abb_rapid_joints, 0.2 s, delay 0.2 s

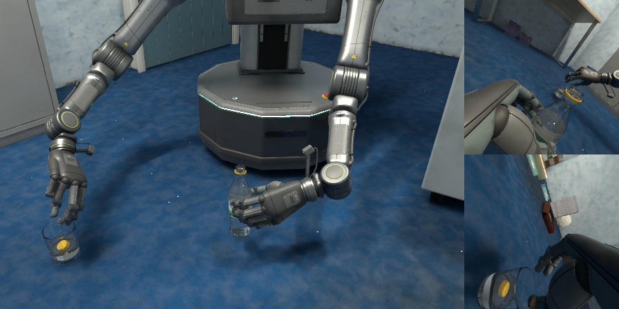R joints 2 43 72 84 -29 -93, 606 -631 127, 51 -34 -79, 71 69 16, 42, tips 18 26 148, 28 84 149, 8 88 149, -12 50 69, -26 48 63. L joints 35 -10 35 71 -66 -31, 565 -161 132, -57 -71 -42, -78 63 -1, 49, tips 18 -24 148, 24 -91 149, 5 -91 148, -15 -86 144, -32 -90 130. Torso joints 171. Camera 1418 -242 772, -86 5 -51, 6 100 0
T_ROB_R: MoveAbsJ [2.1,43.2,72.0,84.1,-28.6,-92.7], vmax, fine, tool0;
T_ROB_R: g_MoveTo 42.1;
T_ROB_R: Set_thumb [17.6,25.9,147.9];
T_ROB_R: Set_index [28.4,83.6,149.2];
T_ROB_R: Set_middle [7.7,87.9,148.8];
T_ROB_R: Set_ring [-12.3,49.7,69.2];
T_ROB_R: Set_little [-26.2,48.3,62.8];
T_ROB_L: MoveAbsJ [35.1,-10.4,35.3,71.1,-66.3,-31.4], vmax, fine, tool0;
T_ROB_L: g_MoveTo 49.1;
T_ROB_L: Set_thumb [17.7,-24.0,147.9];
T_ROB_L: Set_index [24.1,-91.0,149.3];
T_ROB_L: Set_middle [4.5,-90.9,148.3];
T_ROB_L: Set_ring [-15.4,-86.2,144.2];
T_ROB_L: Set_little [-32.4,-89.6,129.9];
Set_torso [170.7];

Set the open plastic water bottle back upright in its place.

T_ROB_R: MoveAbsJ [-3.9,49.5,88.5,70.3,-29.3,-69.4], vmax, fine, tool0;
T_ROB_R: g_MoveTo 70.9;
T_ROB_R: Set_thumb [17.6,11.9,147.9];
T_ROB_R: Set_index [28.4,98.8,149.3];
T_ROB_R: Set_middle [7.7,102.5,148.9];
T_ROB_R: Set_ring [-11.2,47.0,76.1];
T_ROB_R: Set_little [-24.8,45.4,69.2];
T_ROB_L: MoveAbsJ [37.3,-10.1,29.0,74.1,-64.7,-35.9], vmax, fine, tool0;
T_ROB_L: g_MoveTo 34.1;
T_ROB_L: Set_thumb [20.8,-54.0,139.8];
T_ROB_L: Set_index [23.7,-72.9,145.5];
T_ROB_L: Set_middle [5.2,-82.8,146.3];
T_ROB_L: Set_ring [-15.2,-83.0,143.4];
T_ROB_L: Set_little [-32.5,-89.7,130.1];
